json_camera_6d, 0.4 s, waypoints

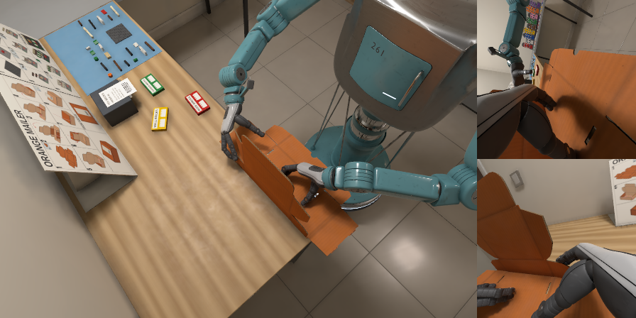R 28 -42 944, 61 76 19, -75 64 -15, 96, tips 15 -12 123, 21 103 125, 3 102 126. L 172 93 926, -39 64 66, 60 72 -35, 83, tips 9 3 123, 16 -97 124, 4 -94 125. Base. Camera 892, -6 -44 -89
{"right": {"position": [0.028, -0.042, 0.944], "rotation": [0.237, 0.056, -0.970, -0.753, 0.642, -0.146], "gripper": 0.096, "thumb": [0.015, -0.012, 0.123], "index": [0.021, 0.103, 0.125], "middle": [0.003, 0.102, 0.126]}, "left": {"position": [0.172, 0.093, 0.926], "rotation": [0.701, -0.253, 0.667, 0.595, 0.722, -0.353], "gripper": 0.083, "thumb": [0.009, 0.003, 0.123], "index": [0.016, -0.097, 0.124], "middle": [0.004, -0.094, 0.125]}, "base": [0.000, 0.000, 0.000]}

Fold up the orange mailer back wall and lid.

{"right": {"position": [0.007, -0.079, 0.943], "rotation": [0.003, 0.158, -0.987, -0.852, 0.517, 0.081], "gripper": 0.096, "thumb": [0.015, -0.012, 0.123], "index": [0.022, 0.107, 0.124], "middle": [0.004, 0.106, 0.125]}, "left": {"position": [0.176, 0.100, 0.940], "rotation": [0.723, -0.259, 0.641, 0.584, 0.725, -0.366], "gripper": 0.081, "thumb": [0.015, 0.000, 0.124], "index": [0.021, -0.094, 0.125], "middle": [0.004, -0.095, 0.125]}, "base": [0.000, 0.000, 0.000]}
